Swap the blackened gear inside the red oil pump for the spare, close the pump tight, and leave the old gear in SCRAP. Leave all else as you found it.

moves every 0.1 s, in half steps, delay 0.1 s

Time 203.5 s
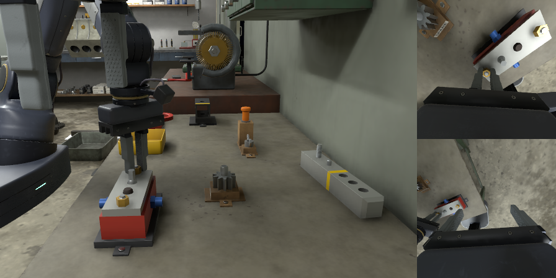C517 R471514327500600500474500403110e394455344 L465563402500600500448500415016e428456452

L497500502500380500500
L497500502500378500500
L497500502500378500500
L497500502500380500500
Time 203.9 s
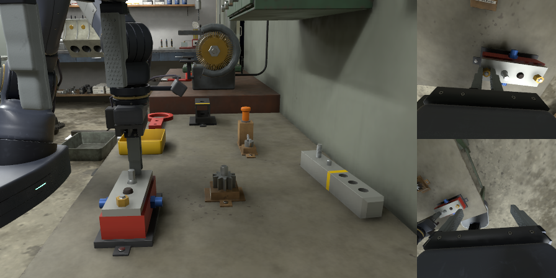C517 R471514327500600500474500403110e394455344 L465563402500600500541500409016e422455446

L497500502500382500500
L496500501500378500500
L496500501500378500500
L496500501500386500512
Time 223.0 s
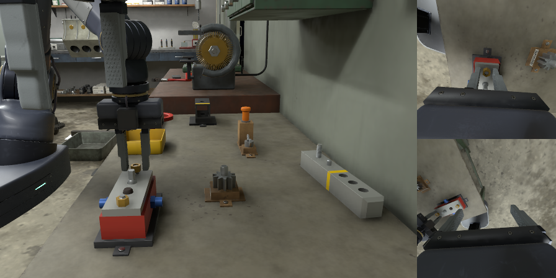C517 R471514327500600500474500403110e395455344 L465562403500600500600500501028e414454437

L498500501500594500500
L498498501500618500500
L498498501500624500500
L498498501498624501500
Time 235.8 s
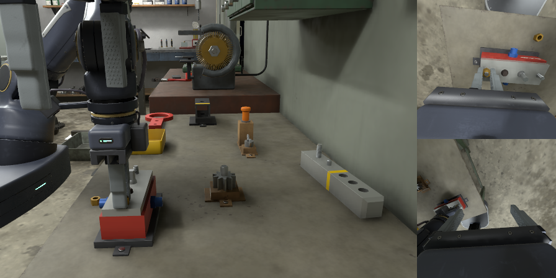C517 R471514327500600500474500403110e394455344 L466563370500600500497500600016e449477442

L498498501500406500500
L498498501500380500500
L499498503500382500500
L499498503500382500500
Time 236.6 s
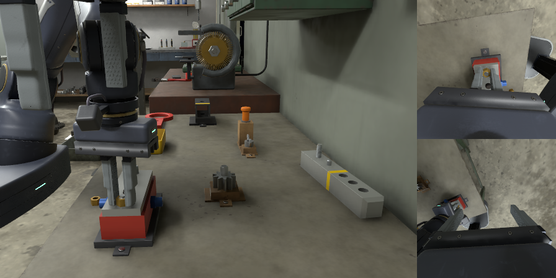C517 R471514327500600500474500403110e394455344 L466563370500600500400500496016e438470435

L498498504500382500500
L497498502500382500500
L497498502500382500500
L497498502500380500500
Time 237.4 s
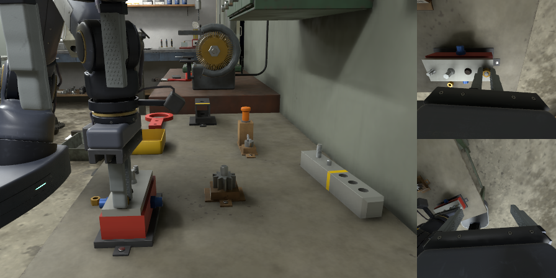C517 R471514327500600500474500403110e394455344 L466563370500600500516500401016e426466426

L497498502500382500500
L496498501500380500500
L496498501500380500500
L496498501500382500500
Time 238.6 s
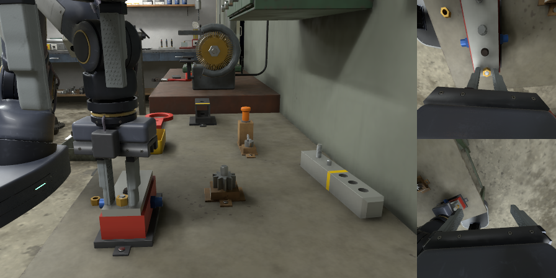C517 R471514327500600500474500403110e394455344 L466563370500600500594500465028e417466419

L499498503500622500500
L498498501500622500500
L498498501500626500500
L498498501498622501500
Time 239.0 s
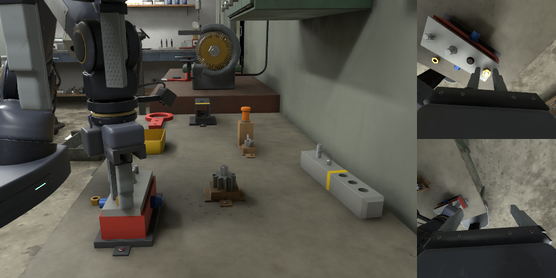C517 R471514327500600500474500403110e394455344 L466563370500600500533500406028e424466425

L498500504500622500500
L498498504500624500500
L498498501500624500500
L498498501500624500500
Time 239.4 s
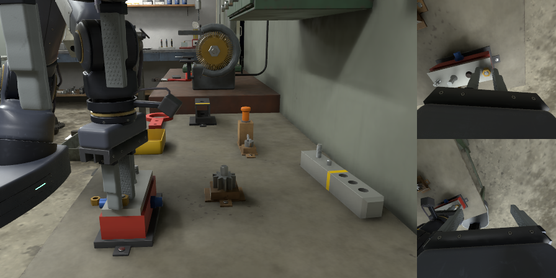C517 R471514327500600500474500403110e394455344 L466563370500600500449500414028e431467430

L499500503500622500500
L498498501500624500500
L498498501500622500500
L498498501500622500500
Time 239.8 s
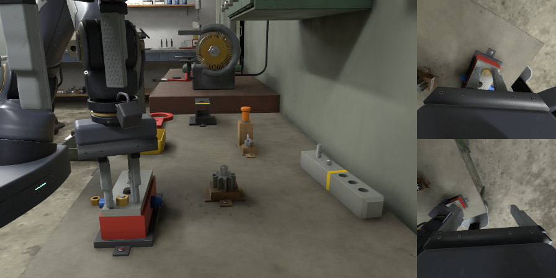C517 R471514327500600500474500403110e394455344 L466563370500600500400500493028e437469435

L499500503500622500500
L499500503500624500500
L497498502500624500500
L498498501500622500500
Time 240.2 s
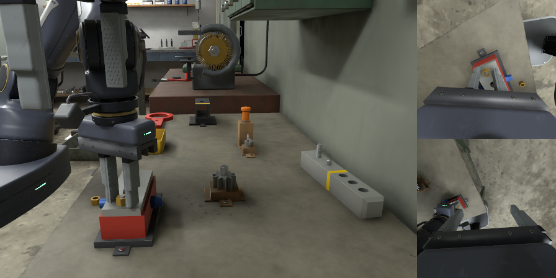C517 R471514327500600500474500403110e394455344 L466563370500600500430500572028e443472439

L498500501500626500500
L499500503500624500500
L498498501500622500500
L498498501500622500500
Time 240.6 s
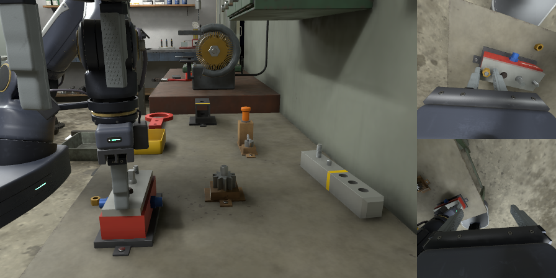C517 R471514327500600500474500403110e394455344 L466563370500600500501500600028e449477442

L498500501500614500472
L499498503500574500500
hold
hold
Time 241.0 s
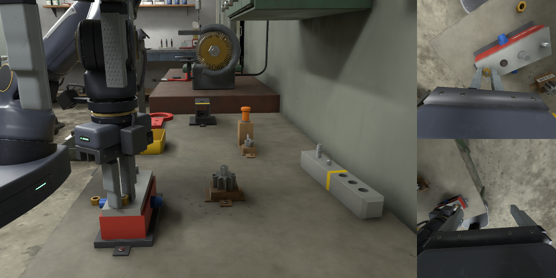C517 R471514327500600500474500403110e394455344 L466563371500600501553500585017e452480443

hold
hold
L498498501500492500500
L498498501500452500500
L498498501500408500500
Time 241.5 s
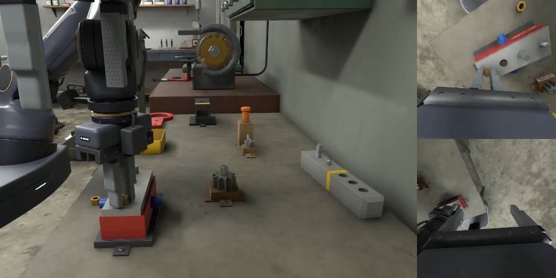C517 R471514327500600500474500403110e394455344 L466563371500600501541500591016e451479443

L498498501499384498500
L498498501499378498500
L498498501500374500500e479484488
L498498501500378500500
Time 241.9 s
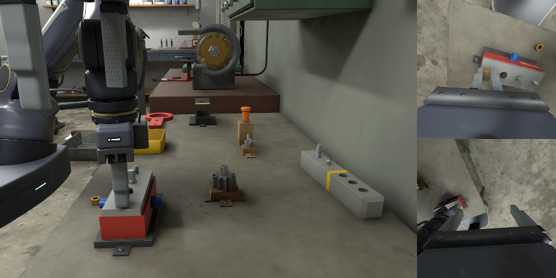C517 R471514327500600500474500403110e394455344 L466563370500600500459500591016e446475440

L498498501500378500500
L498498501500378500500
L498498501500376500500
L497498502500374500500
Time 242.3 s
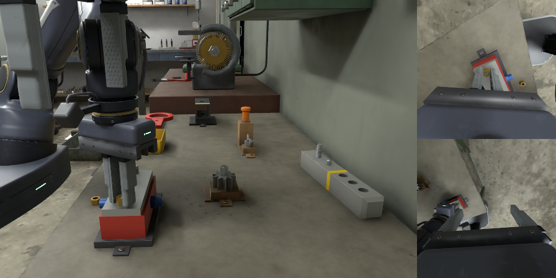C517 R471514327500600500474500403110e394455344 L466563370500600500404500527016e441471437

L497498502500378500500
L497498502500376500500
L497498502500378500500
L497498502500376500500
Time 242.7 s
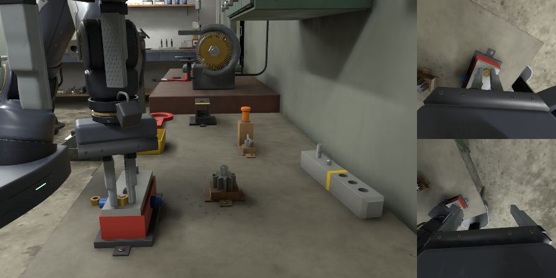C517 R471514327500600500474500403110e394455344 L466563370500600499424500435016e434468433

L497498502500378500500
L497498502500376500500
L497498502500378500500
L497498502500374500500
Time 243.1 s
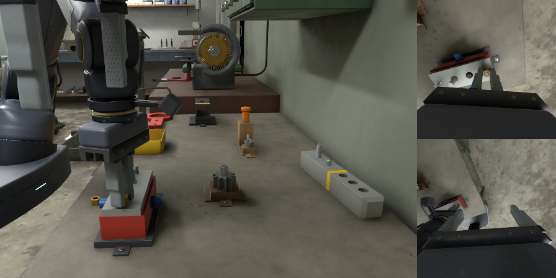C517 R471514327500600500474500403110e394455344 L466563370500600500490500400016e428466428

L497498502500378500500
L497498502500378500500
L497498502500378500500
L497498502500376500500
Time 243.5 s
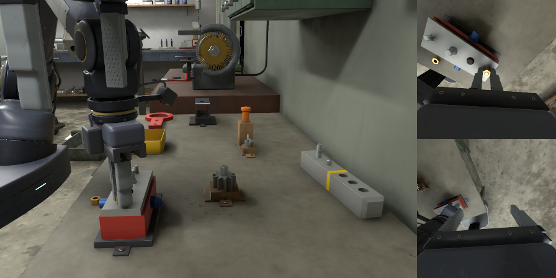C517 R471514327500600500474500403110e394455344 L466563370500600500570500428016e421465423

L497498502500378500500
L498498501500384500512
L498498501500426500500
hold
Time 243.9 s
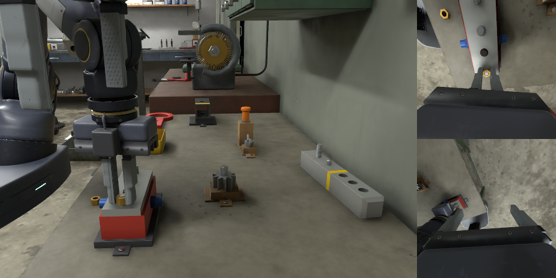C517 R471514327500600500474500403110e394455344 L466563371500600500600500495016e415466417

L498498501500496500500
hold
L499500503500500500500
hold
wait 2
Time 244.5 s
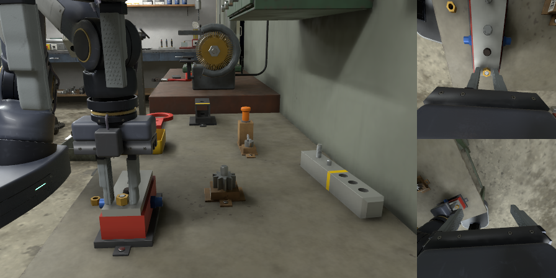C517 R471514327500600500474500403110e394455344 L466563370500600500600500497028e415467417

L498498504500548500500
L498498504500598500500
L498498501500620500500
L498498501500624500500
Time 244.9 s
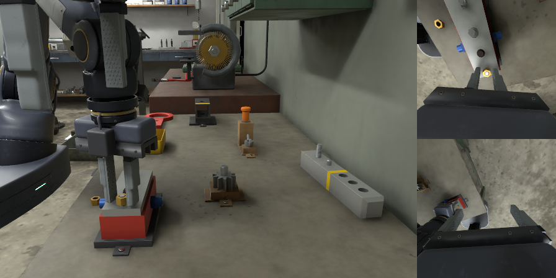C517 R471514327500600500474500403110e394455344 L466563370500600500578500437028e419466421

L498498501500624500500
L499498503498622501500
L499500503500622500500
L498500501500624500500
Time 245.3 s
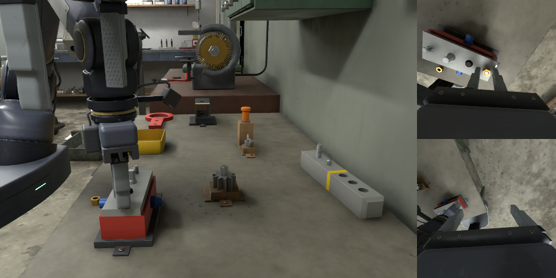C517 R471514327500600500474500403110e394455344 L466563370501600500502500400028e426466427

L498498501500624500500
L498498501500622500500
L499498503500626500500
L497498502501624502500
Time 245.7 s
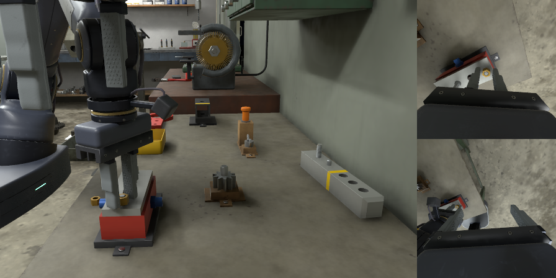C517 R471514327500600500474500403110e394455344 L466563370500600500425500434028e433467432

L498498501500622500500
L498500501500624500500
L499500503500622500500
L498498501500622500500
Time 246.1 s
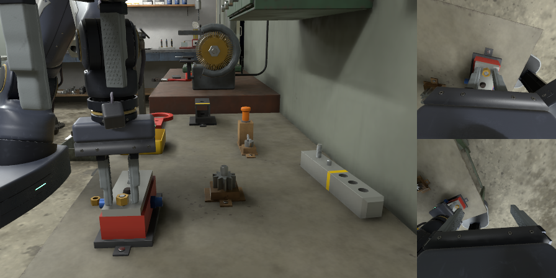C517 R471514327500600500474500403110e394455344 L466563370500600500400500504028e439470436

L498498501500626500500
L498498501500622500500
L499500503500622500500
L499500503500622500500
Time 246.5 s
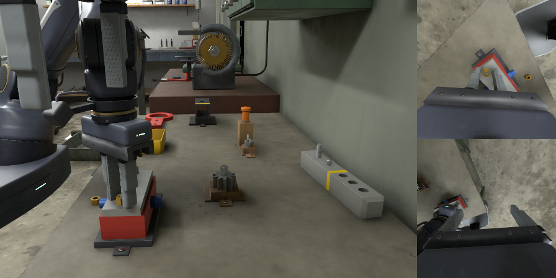C517 R471514327500600500474500403110e394455344 L466563370500600500440500580028e445474439

L498500501500622500500
L498498501500622500500
L498498501500622500500
L499498503500616500472
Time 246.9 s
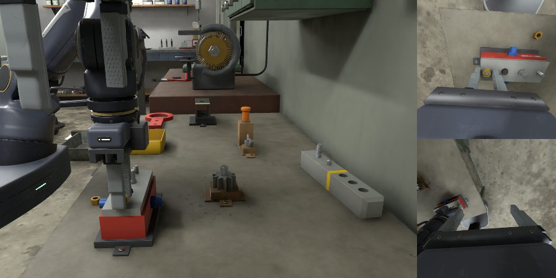C517 R471514327500600500474500403110e394455344 L466563370500600501522499598028e450478442

L498498501498574501500
L497498502498532501500
hold
hold
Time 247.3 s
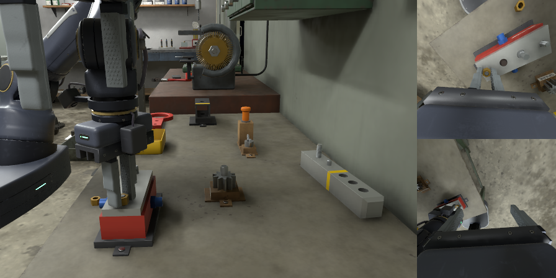C517 R471514327500600500474500403110e394455344 L466563371500600500553500585016e452479444

hold
L498500501500492500500
L498500501500452500500
L498500501500406500500
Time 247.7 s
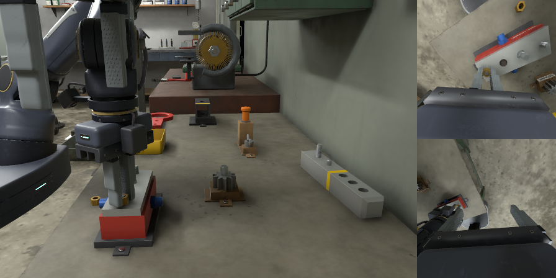C517 R471514327500600500474500403110e394455344 L466563371500600500542500591016e451479443

L498498501500380500500
L498498501500376500500e481484486
L498500501502378499500
L498500501500378500500
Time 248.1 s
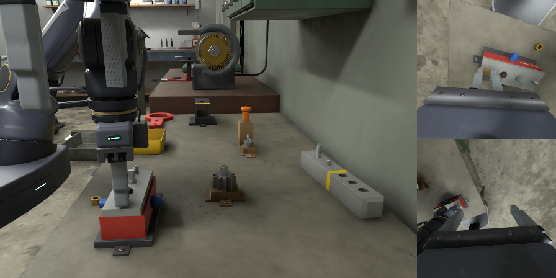C517 R471514327500600500474500403110e394455344 L466563370500600500459500591016e446475441

L498498501500376500500
L498500501500376500500
L498500501500376500500
L497500502500374500500
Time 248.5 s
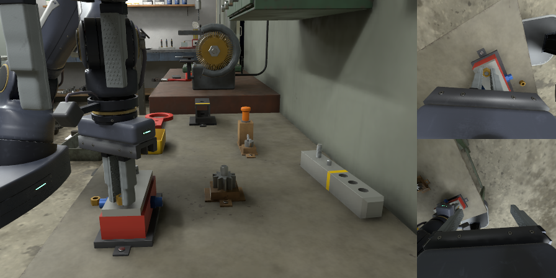C517 R471514327500600500474500403110e394455344 L466563370500600500404500527016e441471437

L497500502500378500500
L497500502500376500500
L497500502500378500500
L497500502500378500500
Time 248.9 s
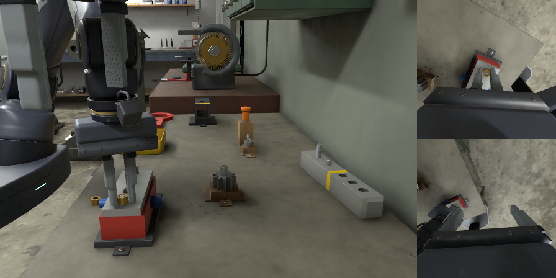C517 R471514327500600500474500403110e394455344 L466562370500600500417500445016e435468433

L497500502500376500500
L497500502500378500500
L497500502500378500500
L497500502500374500500
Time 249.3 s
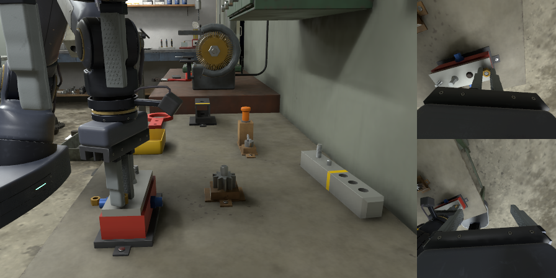C517 R471514327500600500474500403110e394455344 L466562370500600500490500401016e428466428

L497500502500378500500
L497500502500376500500
L497500502500378500500
L497500502500378500500
